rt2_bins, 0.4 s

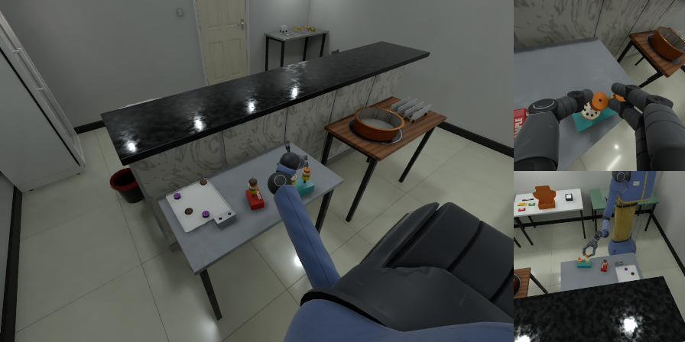R 686 -733 219, 45 -61 -65, -63 -74 25, 27, tips 0 -22 175, 15 30 178, -15 25 178. Base. Head -38 42. Camera 120 -60 956, 58 -46 -67, -62 -78 0

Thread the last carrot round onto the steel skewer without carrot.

0 128 129 120 128 128 128 234 128 128 128 128 128 128 128 128 128 128 128 128 128 128
